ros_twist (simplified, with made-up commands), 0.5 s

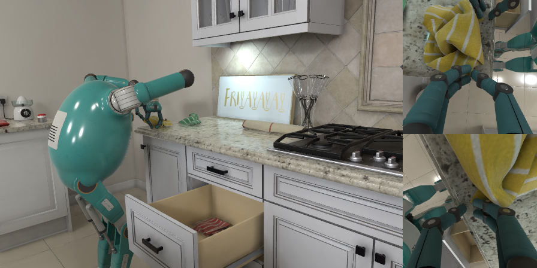R 349 47 932, -5 2 -100, 96 -28 -5, 10, tips 0 -14 145, 12 13 147, -12 13 146. L 372 213 965, 1 -47 -88, -100 -9 3, 0, tips 0 10 146, 12 -5 147, -12 -5 147. Base. Camera -569 -1666 1242, 58 79 -19, 80 -60 -3

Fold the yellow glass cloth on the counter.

right_twist: {linear: {x: -0.024, y: -0.053, z: 0.002}, angular: {x: 0.01, y: -0.01, z: 0.27}}
right_gripper: {position: 0.011}
right_thumb: {thumb_x: 0.000, thumb_y: 0.000, thumb_z: 0.000}
right_index: {index_x: 0.000, index_y: 0.001, index_z: -0.002}
right_middle: {middle_x: 0.000, middle_y: 0.000, middle_z: 0.000}
left_twist: {linear: {x: 0.000, y: 0.000, z: 0.000}, angular: {x: 0.00, y: 0.00, z: 0.00}}
left_gripper: {position: 0.000}
left_thumb: {thumb_x: 0.000, thumb_y: 0.000, thumb_z: 0.000}
left_index: {index_x: 0.000, index_y: 0.000, index_z: 0.000}
left_middle: {middle_x: 0.000, middle_y: 0.000, middle_z: 0.000}
cmd_vel: {linear: {x: 0.000, y: 0.000}, angular: {z: 0.000}}
